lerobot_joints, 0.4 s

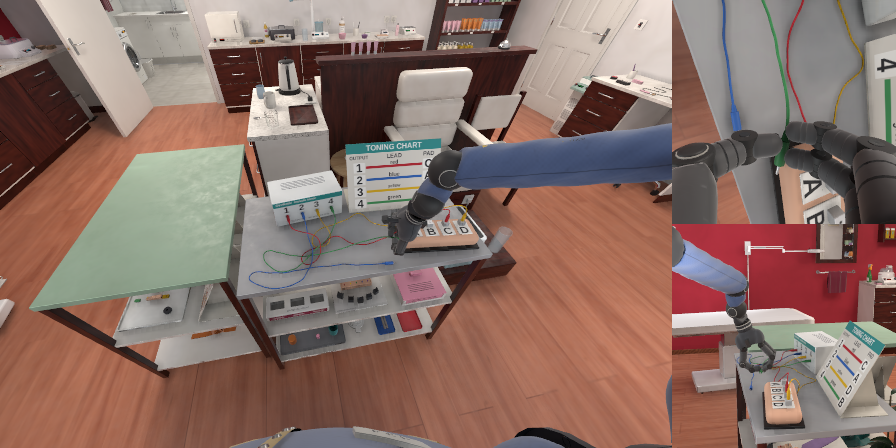R joints 97 49 -115 122 -57 -24 163, 710 -217 85, 35 11 -93, 93 -13 34, 2, tips 0 -13 158, 15 11 160, -15 12 160. Torso joints 778. Base. Camera 137 -9 746, 70 -1 -71, -2 -100 0
{"j1.pos": 96.9, "j2.pos": 49.3, "j3.pos": -114.6, "j4.pos": 122.0, "j5.pos": -57.4, "j6.pos": -23.5, "j7.pos": 163.3, "grip.pos": 2, "thumb_x.pos": 0.0, "thumb_y.pos": -13.4, "thumb_z.pos": 158.5, "index_x.pos": 15.2, "index_y.pos": 11.0, "index_z.pos": 160.0, "middle_x.pos": -15.2, "middle_y.pos": 11.7, "middle_z.pos": 160.4, "t1.pos": 778.3, "forward.pos": 0.0, "left.pos": 0.0, "turn_left.pos": 0.0}

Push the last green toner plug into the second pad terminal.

{"j1.pos": 90.9, "j2.pos": 65.0, "j3.pos": -111.7, "j4.pos": 128.9, "j5.pos": -36.8, "j6.pos": -34.4, "j7.pos": 162.0, "grip.pos": 0, "thumb_x.pos": 0.0, "thumb_y.pos": -9.3, "thumb_z.pos": 156.1, "index_x.pos": 15.2, "index_y.pos": 7.5, "index_z.pos": 158.4, "middle_x.pos": -15.2, "middle_y.pos": 7.7, "middle_z.pos": 159.4, "t1.pos": 777.6, "forward.pos": 0.0, "left.pos": 0.0, "turn_left.pos": 0.0}
